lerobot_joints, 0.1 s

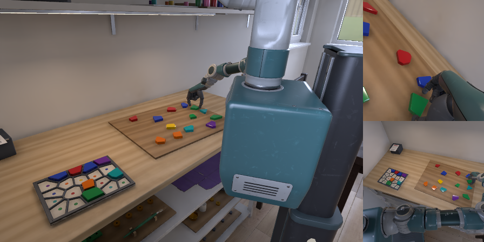R joints 62 105 -87 70 128 -37 -36, 333 -720 34, 1 0 -100, 96 -27 1, 30, tips 15 15 124, 15 78 125, 6 43 74, -10 40 66, -21 39 60. Torso joints 601. Base. Camera 87 480 503, 23 -88 -42, -96 -27 2
{"j1.pos": 62.0, "j2.pos": 105.1, "j3.pos": -86.9, "j4.pos": 69.7, "j5.pos": 128.0, "j6.pos": -37.0, "j7.pos": -36.3, "grip.pos": 31, "thumb_x.pos": 15.0, "thumb_y.pos": 15.4, "thumb_z.pos": 124.3, "index_x.pos": 14.8, "index_y.pos": 77.5, "index_z.pos": 125.4, "middle_x.pos": 6.3, "middle_y.pos": 43.3, "middle_z.pos": 74.2, "ring_x.pos": -10.0, "ring_y.pos": 40.2, "ring_z.pos": 66.2, "little_x.pos": -21.2, "little_y.pos": 38.7, "little_z.pos": 60.0, "t1.pos": 600.8, "forward.pos": 0.0, "left.pos": 0.0, "turn_left.pos": 0.0}

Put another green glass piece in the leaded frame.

{"j1.pos": 62.4, "j2.pos": 104.7, "j3.pos": -88.5, "j4.pos": 69.2, "j5.pos": 129.3, "j6.pos": -36.1, "j7.pos": -37.6, "grip.pos": 25, "thumb_x.pos": 14.9, "thumb_y.pos": 19.3, "thumb_z.pos": 124.3, "index_x.pos": 14.8, "index_y.pos": 72.5, "index_z.pos": 125.4, "middle_x.pos": 6.3, "middle_y.pos": 43.3, "middle_z.pos": 74.3, "ring_x.pos": -10.1, "ring_y.pos": 40.3, "ring_z.pos": 65.7, "little_x.pos": -20.9, "little_y.pos": 38.7, "little_z.pos": 59.9, "t1.pos": 600.9, "forward.pos": 0.0, "left.pos": 0.0, "turn_left.pos": 0.0}
